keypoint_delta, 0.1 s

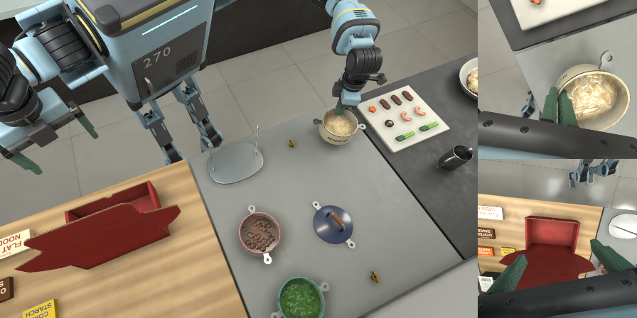R -347 477 283, 1 100 0, 74 0 67, 110. L 325 741 587, -1 100 1, -12 1 -99, 5. Base. Camera 817, -1 88 48, 100 1 0

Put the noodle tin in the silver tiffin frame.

R500500500 L489475498500500502498500493
